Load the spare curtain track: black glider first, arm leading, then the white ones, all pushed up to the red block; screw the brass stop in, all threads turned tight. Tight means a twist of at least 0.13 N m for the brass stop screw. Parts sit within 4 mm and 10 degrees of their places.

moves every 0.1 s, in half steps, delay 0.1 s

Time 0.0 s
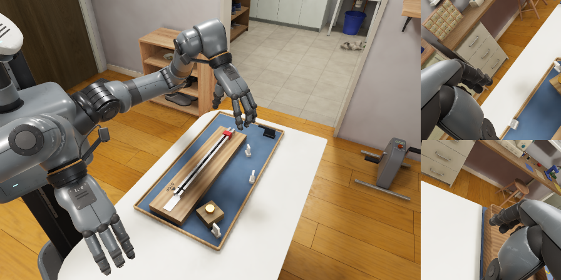C541 R452621327500600500564500423096t517487622i529606624m506607625r482607621e360589301 L514615417500600499436500577096t517513622i529394623m506393625r482393621e464628493

hold
R500496500 L500496500
R500488500e500488500 L500488500e500488500
R500478500e500476500 L500478500e500478500
R498468500e500466500 L498468500e498466500
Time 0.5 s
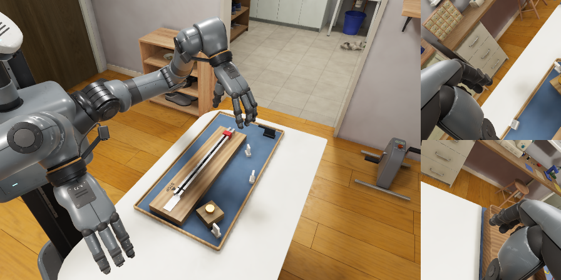C541 R452618327500600500564500423096t517487622i529606624m506607625r482607621e360587301 L514612417500600499436500577096t517513622i529394623m506393625r482393621e465625493

R498458500e500460500 L498458500e500458500
R500448500e500454502 L500448500e502452498
R500450500e502456502 L500450500e502454498
R500454500e500458500 L500454500e502458498
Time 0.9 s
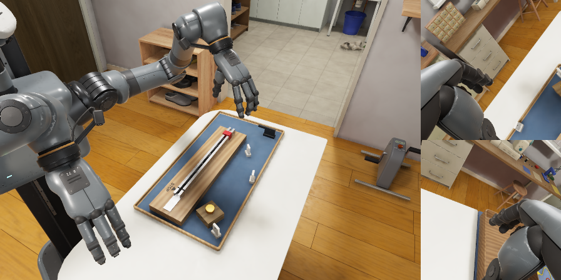C541 R452608327500600500563500423096t517487622i529606624m506607625r482607621e360578301 L514602417500600499436500577096t517513622i529394623m506393625r482393621e465615493

R500458500e500458500 L500458500e500458500
R500458500e500458500 L500458500e500458500
R500462500e500460500 L498460500e500460500
R500460500e500460500 L500460500e500460500
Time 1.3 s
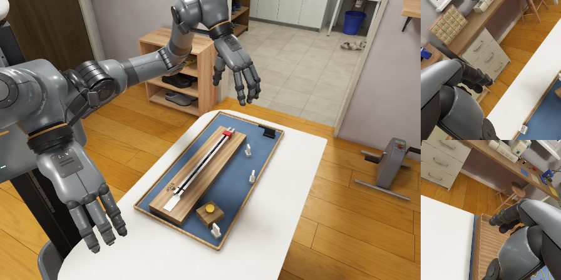C541 R452599327500600500564500423096t517487622i529606624m506607625r482607621e360569301 L514592417500600499436500577096t517513622i529394623m506393625r482393621e465606493

R500460500e500460500 L500462500e500462500
R500458502e500460500 L500460500e500460500
R498462502e500460500 L498460500e500462500
R498460500e500460500 L500460502e500460500
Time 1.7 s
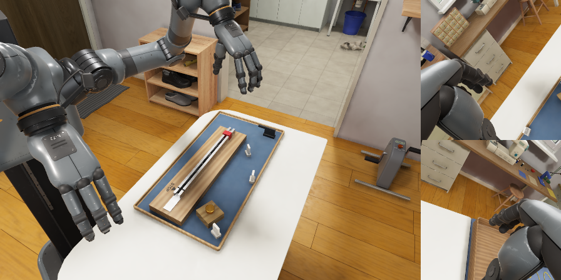C541 R452591327500600500564500423096t517487622i529606624m506607625r482607621e361562301 L514585417500600499436500577096t517513622i529394623m506393625r482393621e465600493

R500460498e500460500 L500460500e500460500
R500460500e500460500 L500460500e500460500
R500462500e500460500 L500462500e498462502
R500460500e500460500 L500460500e500460500
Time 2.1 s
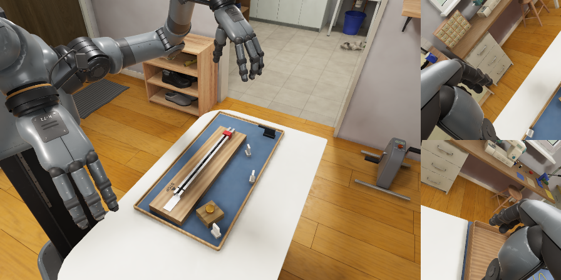C541 R452582327500600500564500423096t517487622i529606624m506607625r482607621e360553301 L514576417500600499436500577096t517513622i529394623m506393625r482393621e465591493

R500460500e500462500 L498460500e500460500
R500462500e500462500 L498462500e500462500
R498466500e500464498 L500466500e498464502
R498470500e498464498 L500470500e495466503
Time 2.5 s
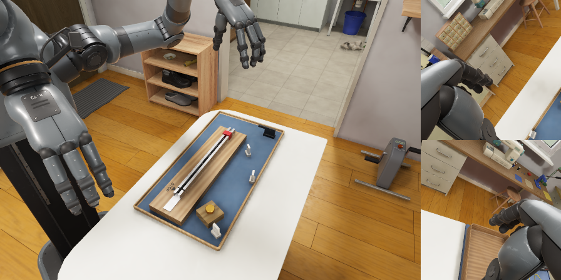C541 R452573327500600500564500423096t517487622i529606624m506607625r482607621e360543301 L514567417500600499436500577096t517513622i529394623m506393625r482393621e465581493

R500480500e500474498 L500480500e495476503
Re500488500
R500498500
hold
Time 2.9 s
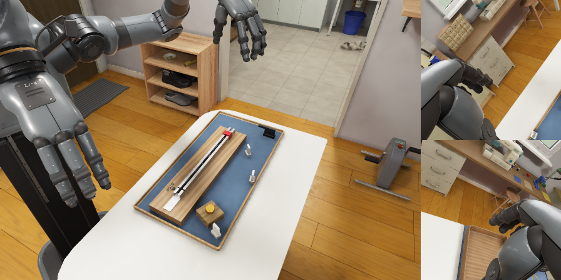C541 R452571327500600500564500423096t517487622i529606624m506607625r482607621e360539301 L514565417500600499436500577096t517513622i529394623m506393625r482393621e464578493

hold
hold
B500500501
B494500510
B484500527
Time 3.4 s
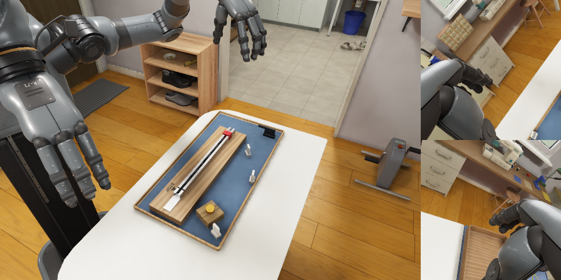C541 R452571327500600500564500423096t517487622i529606624m506607625r482607621e361539302 L514565418500600499436500577096t517513622i529394623m506393625r482393621e463578494

R499498506 L497498508 B474499545
R496494516 B470498554
L493496517 B472499550
L497498504 B479499534
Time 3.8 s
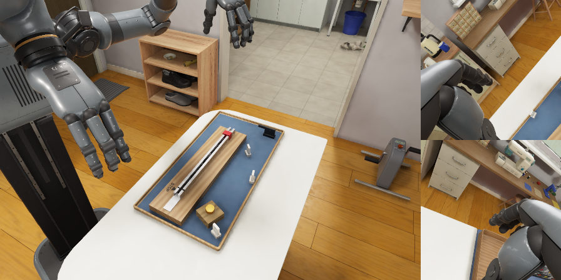C541 R456571344500600500572500430096t517487622i529606623m506607625r482607621e367539309 L507565441500600499428500570096t517513622i529394623m506393625r482393621e449578511

B490500513
R503506478 L506500477
hold
L505502495
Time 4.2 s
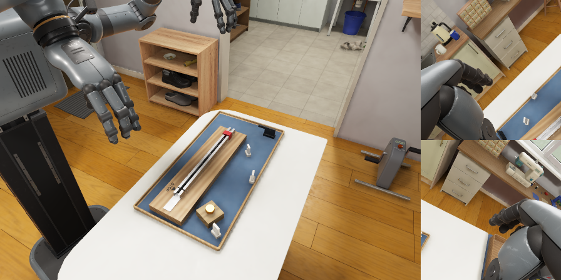C541 R456571354500600500576500435096t517487622i529606623m506607625r482607621e370539313 L501564454500600499424501565096t517513622i529394623m506393625r482393621e439578520

hold
R496494512
hold
hold
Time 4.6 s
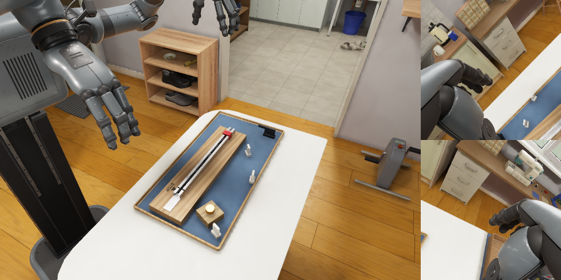C541 R455570355500600500576499435096t517487622i529606623m506607625r482607621e370539313 L501565455500600499424501565096t517513622i529394623m506393625r482393621e440578520

hold
hold
hold
Lr500502500
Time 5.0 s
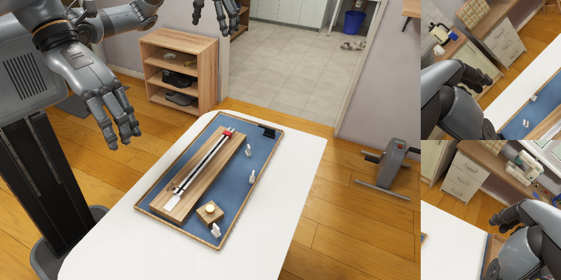C541 R456571354500600500576500435096t517487622i529606623m506607625r482607621e370539313 L502565454500600499424500565096t517513622i529394623m506393625r482393621e439578520

Lr502520501
Lr504551488
Lr505562459
Lr503544450
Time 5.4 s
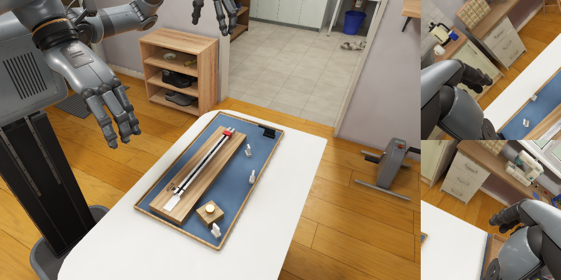C541 R456571354500600500576500435096t517487622i529606623m506607625r482607621e370539313 L502565454500600499424500565096t517513622i529394623m506393625r485430617e439578520

hold
hold
Lr500501494
R498500498 L502502500500498500500t500498501i500502501m500503500r500499495
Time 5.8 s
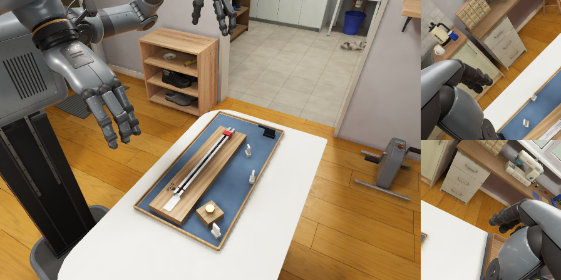C541 R456571354500600500576500435096t517487622i529606623m506607625r482607621e370539313 L501565454500600499424500565096t517513622i529394623m506393625r487461571e439578520

R490500488 L510516501500490500500t500492502i499508501m500508500
R478500474 L521534505500480500500t500489502i499511501m500512500
R464500458 L529550508500472498500t500490501i499512500m500512500
R453500447 L537560512500466498500t500488500i499511500m500512500
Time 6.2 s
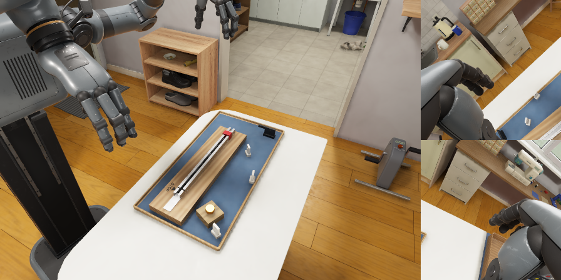C541 R453571351500600500576500435096t517487622i529606623m506607625r482607621e364540310 L505570455500600499418500557084t517504624i528404625m506403625r487460567e437580521

R448500442 L539564510500464498500t500490500i499512500m500512500
R450500442 L539566510502462498500t500490500i499512500m500512500
R460498454 L541566512503462496500t500489500i499512500m500512500
R470498467 L543564512501462496500t500490500i499512500m500512500e491492507
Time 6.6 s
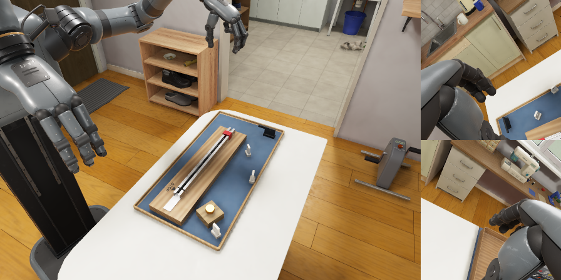C541 R443571340501600500576499435096t517487622i529606623m506607625r482607621e353542305 L512582457501600500407501536060t517493624i527417625m506416625r487460567e435581522

R486500484 L543566512500462498500t500490500i499512500m500512500
R497500495 L543566512500462498500t500491500i499512500m500512500
L543566510501464496500t500490500i499506500m500505500
L541566510501464496500t500489500i500504500m500505500
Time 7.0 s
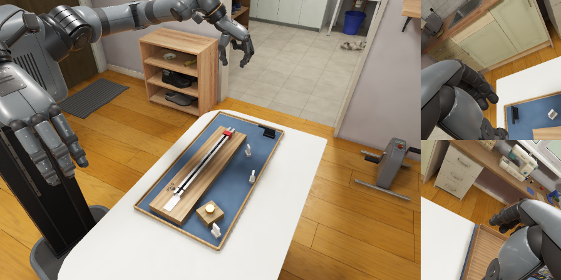C541 R439571335500600500576500435096t517487622i529606623m506607625r482607621e347543303 L521596459502600501400502509034t517481624i525432625m506431625r487460567e435579523

L539566510500462498500t500496499i500504499m500504499r500500499
L541564508500462498500t501484495i499511497m500511496r500500497
L541564508500464498500t500498500i500501500m500501500r500501500
L541566508500464498500t501488497i500504499m500504499r500500499e536466477
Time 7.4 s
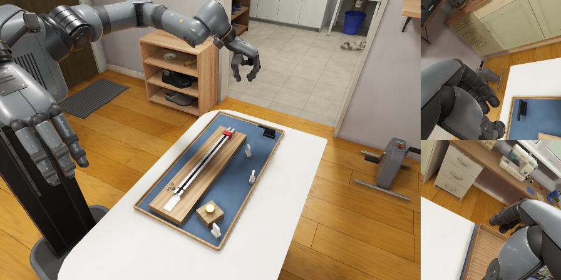C541 R439571335500600500576500435096t517487622i529606623m506607625r482607621e347543303 L530611462503600502402503481016t517471623i525439624m506438623r487459566e439576520

L541566508500464498500t499506502i500495501m500496502r500500502
L541566508500462498500t499504501e545470466
L541564512501462496500t499506502r500500501
L540564514501462496500i500498501
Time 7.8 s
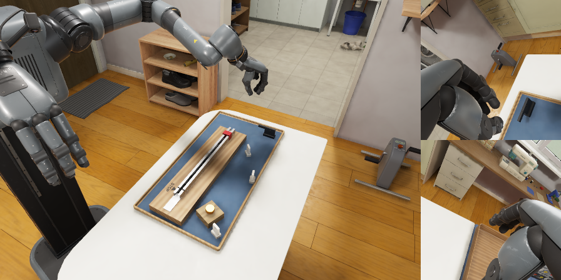C541 R439570335500600500576500435096t517487622i529606623m506607625r482607621e347542303 L541626465503600503413504451015t517469623i525437624m506437624r487460567e451568512

L538570514500462498500
L539570510500464500500
L539570510500464500500
L537570510500462498500
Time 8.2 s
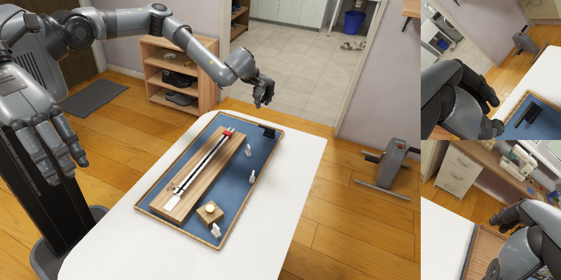C541 R439571335500600500576500435096t517487622i529606623m506607625r482607621e347542303 L548639467503600504427505432017t517470624i525436625m506437624r487460567e457580505

L535570507500464498500
L531566507502468498500
L519556505502480498500
L508544503500490498500
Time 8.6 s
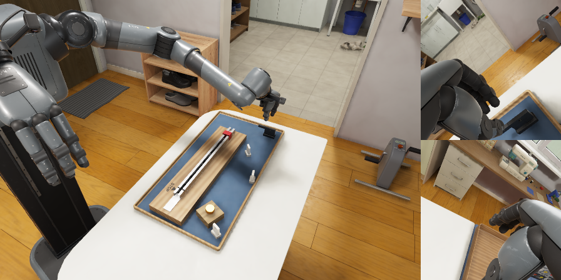C541 R439571335500600500576500435096t517487622i529606623m506607625r482607621e347542303 L557654469503600506449507414017t517470624i525436625m506437624r487460567e463595488

L501524504
L500508502500500500500
hold
L498500500
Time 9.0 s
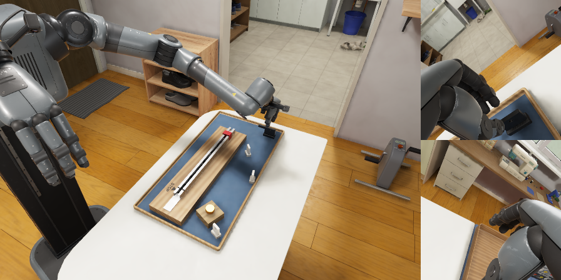C541 R439571335500600500576500435096t517487622i529606623m506607625r482607621e347542303 L558659469503600506451507413017t517470624i525436625m506437624r487460567e464597486

hold
hold
Le495520495
L500500502e486540486
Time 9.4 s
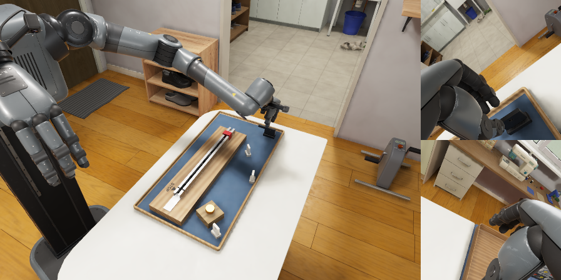C541 R439571335500600500576500435096t517487622i529606623m506607625r482607621e347542303 L558659469503600506451507413017t517470624i525436625m506437624r487460567e463598486

Le483550477
Le484548473
L498502502e484546469
Le483542465
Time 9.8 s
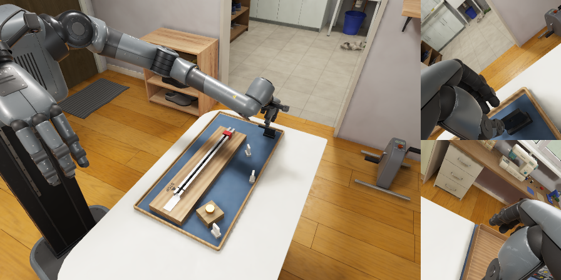C541 R439571335500600500576500435096t517487622i529606623m506607625r482607621e347542303 L558659469503600506451507413017t517470624i525436625m506437624r487460567e459609481

L497502504e486538461
L500502502500498500500e486536457
L500502500e490530458
L498502500e494516473
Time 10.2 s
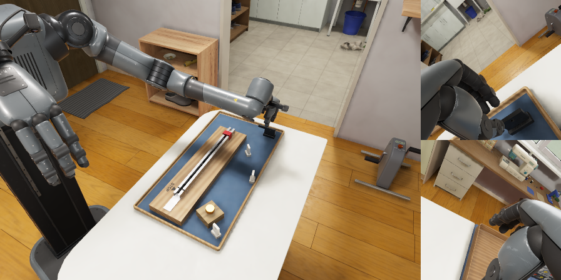C541 R439571335500600500576500435096t517487622i529606623m506607625r482607621e347542303 L558659470503600506451506413017t517470624i525436625m506437624r487460567e457615474

hold
hold
hold
hold
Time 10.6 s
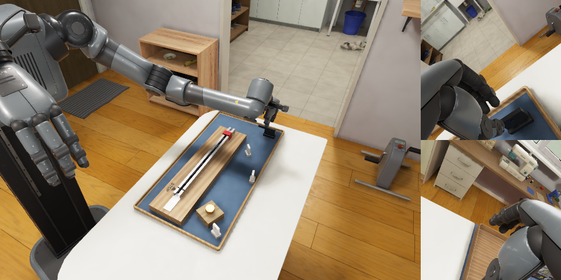C541 R439571335500600500576500435096t517487622i529606623m506607625r482607621e347542303 L558659469503600506451507413017t517470624i525436625m506437624r487460567e456617471

L504512499500502500500
L506526499
L506532499500502500500
L504532499
